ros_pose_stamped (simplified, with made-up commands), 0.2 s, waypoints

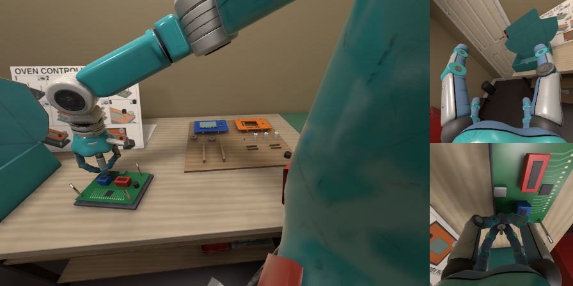R 552 -125 46, 17 11 -98, 22 96 15, 10, tips 0 -12 123, 11 0 123, 0 12 123, -12 0 123. L 344 406 368, 95 -31 -7, -29 -94 17, 126, tips 0 73 123, 73 0 123, 0 -73 123, -73 0 123. Base. Head -55 36. Camera 126 -72 343, 46 -66 -59, -82 -57 0
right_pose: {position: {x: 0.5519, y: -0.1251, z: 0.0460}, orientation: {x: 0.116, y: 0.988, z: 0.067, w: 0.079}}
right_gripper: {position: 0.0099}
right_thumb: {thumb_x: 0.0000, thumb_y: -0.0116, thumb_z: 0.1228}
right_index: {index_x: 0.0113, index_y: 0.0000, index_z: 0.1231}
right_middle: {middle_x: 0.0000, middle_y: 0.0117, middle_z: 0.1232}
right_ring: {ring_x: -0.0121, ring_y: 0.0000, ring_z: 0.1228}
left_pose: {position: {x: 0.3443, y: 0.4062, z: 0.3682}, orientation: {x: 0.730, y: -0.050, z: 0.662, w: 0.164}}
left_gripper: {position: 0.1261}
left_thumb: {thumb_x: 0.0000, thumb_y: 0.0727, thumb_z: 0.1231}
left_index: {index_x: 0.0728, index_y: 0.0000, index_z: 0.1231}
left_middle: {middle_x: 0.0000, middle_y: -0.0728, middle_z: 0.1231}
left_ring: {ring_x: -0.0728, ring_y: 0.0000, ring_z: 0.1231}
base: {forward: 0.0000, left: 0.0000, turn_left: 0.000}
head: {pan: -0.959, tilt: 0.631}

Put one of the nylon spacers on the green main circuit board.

right_pose: {position: {x: 0.5521, y: -0.1250, z: 0.0458}, orientation: {x: 0.116, y: 0.988, z: 0.068, w: 0.079}}
right_gripper: {position: 0.0141}
right_thumb: {thumb_x: 0.0000, thumb_y: -0.0146, thumb_z: 0.1228}
right_index: {index_x: 0.0133, index_y: 0.0000, index_z: 0.1231}
right_middle: {middle_x: 0.0000, middle_y: 0.0147, middle_z: 0.1232}
right_ring: {ring_x: -0.0151, ring_y: 0.0000, ring_z: 0.1228}
left_pose: {position: {x: 0.3442, y: 0.4062, z: 0.3683}, orientation: {x: 0.730, y: -0.050, z: 0.662, w: 0.164}}
